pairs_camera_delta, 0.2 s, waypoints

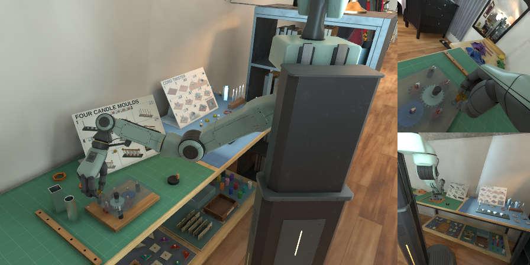R -388 224 1123, -3 88 47, -38 43 -82, 16, tips 18 39 148, 32 74 149, 8 73 149, -13 52 67. Base. Camera 821, 3 -88 -47

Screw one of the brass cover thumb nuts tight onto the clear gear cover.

position x=+1 y=+1 z=+0 rotation rx=-0.6 ry=+13.6 rz=+7.7 grip=-15 thumb thumb_x=+5 thumb_y=+30 thumb_z=-12 index index_x=-4 index_y=-18 index_z=-7 middle middle_x=+0 middle_y=-12 middle_z=-5 ring ring_x=+0 ring_y=+0 ring_z=-1 | base forward=+0 left=+0 turn_left=+0.0
